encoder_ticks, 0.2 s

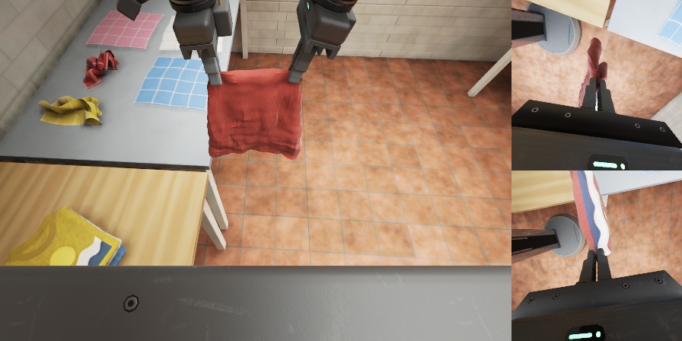R joints 125 21 -105 108 -61 30 -85, 477 -70 354, -1 26 -97, 100 1 0, 5. L joints 125 14 -105 105 -70 32 94, 476 71 350, 0 -9 -100, 100 1 0, 5. Torso joints 760. Base. Head 0 60. Camera 117 -2 639, 50 0 -87, 0 -100 0
3467,2283,855,3279,1356,2392,1076,5,3473,2209,858,3239,1253,2407,3115,5,760,0,0,2048,2048,2734

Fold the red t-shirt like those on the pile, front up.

3467,2281,855,3278,1356,2392,1078,4,3473,2211,858,3240,1253,2407,3113,5,760,0,0,2018,2046,2733
